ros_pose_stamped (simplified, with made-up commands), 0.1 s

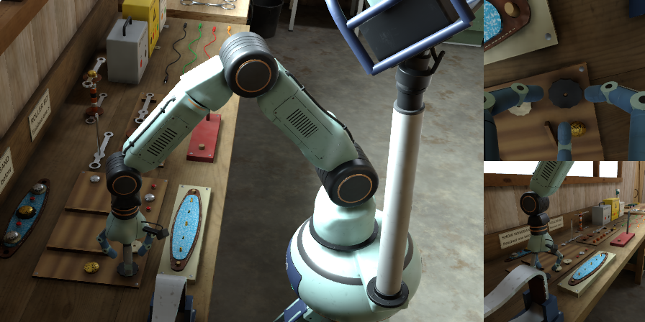R 466 53 42, -1 0 -100, 81 58 -1, 55, tips 0 -36 138, 30 18 137, -31 18 137. Base. Camera 379 1095 1090, -12 -80 -59, -99 9 8
pose: {position: {x: 0.4663, y: 0.0535, z: 0.0418}, orientation: {x: -0.457, y: -0.890, z: 0.003, w: 0.003}}
gripper: {position: 0.0550}
thumb: {thumb_x: 0.0000, thumb_y: -0.0360, thumb_z: 0.1378}
index: {index_x: 0.0303, index_y: 0.0178, index_z: 0.1373}
middle: {middle_x: -0.0305, middle_y: 0.0179, middle_z: 0.1373}
base: {forward: 0.0000, left: 0.0000, turn_left: 0.000}

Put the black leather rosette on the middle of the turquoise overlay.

pose: {position: {x: 0.4678, y: 0.0546, z: 0.0388}, orientation: {x: -0.458, y: -0.889, z: 0.001, w: 0.001}}
gripper: {position: 0.0559}
thumb: {thumb_x: 0.0000, thumb_y: -0.0363, thumb_z: 0.1377}
index: {index_x: 0.0308, index_y: 0.0182, index_z: 0.1375}
middle: {middle_x: -0.0307, middle_y: 0.0181, middle_z: 0.1378}
base: {forward: 0.0000, left: 0.0001, turn_left: 0.000}
